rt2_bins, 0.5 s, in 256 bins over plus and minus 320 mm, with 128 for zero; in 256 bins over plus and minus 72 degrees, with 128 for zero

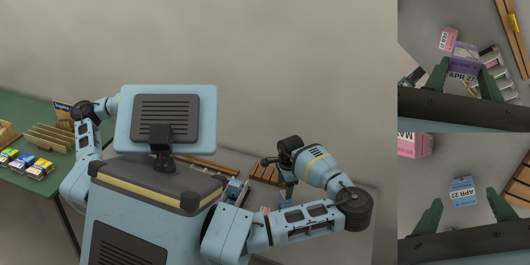R 457 -303 117, 0 0 -100, 82 58 0, 72. L 422 199 207, 0 0 -100, 72 -69 0, 46. Base. Camera -495 -457 1104, 70 38 -61, 44 -90 -5

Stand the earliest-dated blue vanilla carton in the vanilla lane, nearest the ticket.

0 128 127 128 128 128 128 88 129 71 128 129 128 69 153 128 128 128
